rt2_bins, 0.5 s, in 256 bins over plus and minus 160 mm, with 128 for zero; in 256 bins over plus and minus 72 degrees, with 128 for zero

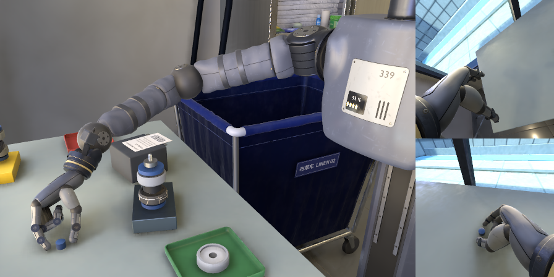R 718 -207 14, 8 62 -78, 99 -12 0, 19, tips 15 22 124, 15 69 125, 7 43 66, -10 40 59, -22 40 53. L 466 363 229, 0 0 -100, -100 0 0, 96, tips 15 12 123, 21 -106 124, 4 -106 125, -13 -107 122, -28 -104 102. Base. Camera 764 430 465, -48 -79 -39, -85 52 -1

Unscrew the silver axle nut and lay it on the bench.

0 128 128 130 128 128 128 207 128 129 128 128 128 128 128 127 132 128 128 130 129 127 132 128 128 128 128 128 128 0 128 128 128 128 128 128 128 128 128 128 128 128 128 128 128 128 128 128
